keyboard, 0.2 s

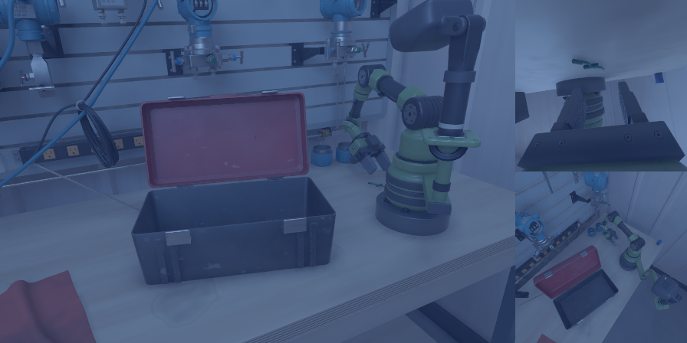R 370 391 1017, 34 62 -71, 90 0 44, 50. Camera 449, -2 36 93, 100 4 0

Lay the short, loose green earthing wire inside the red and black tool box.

> a1 f4 s9
